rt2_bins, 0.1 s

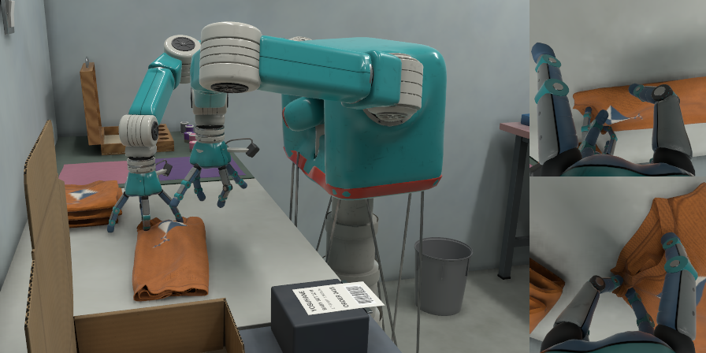R 484 -24 12, -1 1 -100, -4 100 1, 3, tips 0 1 121, 76 0 121, 0 17 119, -75 0 122. L 348 63 91, 1 0 -100, -52 85 0, 45, tips 0 29 123, 94 0 111, 0 -29 123, -96 0 108. Base. Camera 522 1218 484, -23 -93 -28, -97 24 0

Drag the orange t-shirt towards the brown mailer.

0 128 128 128 128 128 128 255 128 128 128 128 128 128 128 128 128 128 128 128 127 121 125 128 128 127 165 128 128 128 128 128 128 128 128 128 128 128 128 128 128 128
